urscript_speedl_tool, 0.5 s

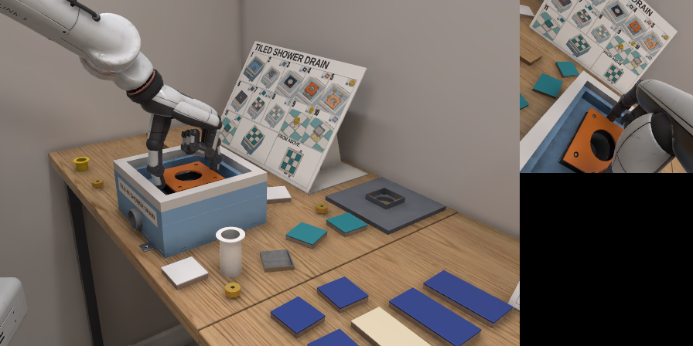R -137 395 883, 1 100 1, 82 -1 58, 68, tips 21 5 177, 21 125 178, 9 64 89, -14 61 79, -31 59 72. Base. Camera 492, 0 41 91, 100 -1 0

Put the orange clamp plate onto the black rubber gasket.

speedl(in_tool([-0.001, 0.000, 0.018, 0.00, 0.00, 0.00]), a=5)
rq_move(156)
set_thumb([0.002, -0.001, 0.002])
set_index([0.000, 0.000, 0.000])
set_middle([0.000, 0.000, 0.000])
set_ring([0.000, 0.000, 0.000])
set_little([0.000, 0.000, 0.000])
set_base([0.000, 0.000, 0.000])
